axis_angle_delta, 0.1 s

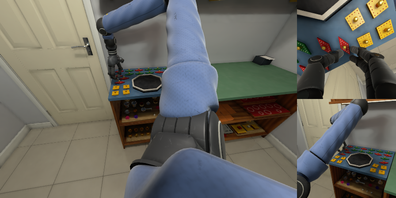R 679 -696 843, 0 0 -100, 0 100 0, 17, tips 0 -20 176, 15 19 178, -15 19 178. Base. Head -64 39. Camera 92 -84 1270, 34 -69 -63, -90 -44 0

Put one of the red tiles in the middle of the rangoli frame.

position: 0.0 -0.5 -1.5; gripper: 1.8; thumb: 0.0 0.0 0.0; index: 0.0 0.0 0.0; middle: 0.0 0.0 0.0
base: 0.0 0.0 0.0
